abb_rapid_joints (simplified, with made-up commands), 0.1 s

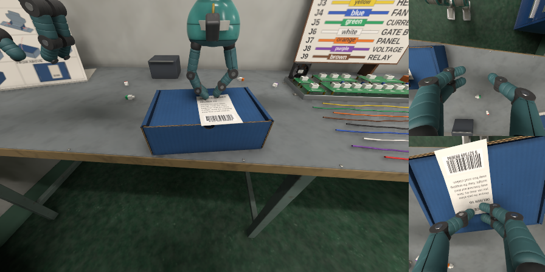R joints 109 33 -99 84 104 -68 -20, 489 -14 894, 0 0 -100, 1 100 0, 9, tips 0 -13 145, 12 12 147, -12 14 147. L joints 78 72 -52 116 94 -98 -29, 416 242 987, 0 0 -100, 1 100 0, 40, tips 0 29 146, 12 -28 147, -12 -28 147. Torso joints 468. Base. Head 0 42. Camera 191 0 1024, 74 0 -67, 0 -100 0
T_ROB_R: MoveAbsJ [109.0,33.5,-98.9,84.0,104.0,-68.1,-20.5], v10, fine, tool0;
T_ROB_R: g_MoveTo 8.7;
T_ROB_R: Set_thumb [0.0,-12.8,145.4];
T_ROB_R: Set_index [11.5,12.1,146.5];
T_ROB_R: Set_middle [-11.5,14.1,146.9];
T_ROB_L: MoveAbsJ [78.1,72.4,-52.3,116.2,94.3,-97.5,-28.9], v10, fine, tool0;
T_ROB_L: g_MoveTo 39.6;
T_ROB_L: Set_thumb [0.0,29.0,145.5];
T_ROB_L: Set_index [11.5,-27.9,146.5];
T_ROB_L: Set_middle [-11.5,-27.6,146.6];
Set_torso [467.8];
Set_base [0.0,0.0,0.0];
Set_head [0.0,42.0];

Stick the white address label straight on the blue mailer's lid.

T_ROB_R: MoveAbsJ [107.9,34.2,-98.8,82.3,104.2,-68.7,-22.9], v100, fine, tool0;
T_ROB_R: Set_thumb [0.0,-14.1,146.6];
T_ROB_R: Set_index [11.5,12.4,146.6];
T_ROB_R: Set_middle [-11.5,10.9,146.0];
T_ROB_L: MoveAbsJ [78.2,72.3,-52.3,116.0,94.2,-97.6,-28.8], v10, fine, tool0;
T_ROB_L: g_MoveTo 40.0;
T_ROB_L: Set_thumb [0.0,28.7,145.5];
T_ROB_L: Set_index [11.5,-27.6,146.4];
T_ROB_L: Set_middle [-11.5,-27.7,146.5];
Set_base [0.1,0.0,0.0];
Set_head [0.1,42.0];
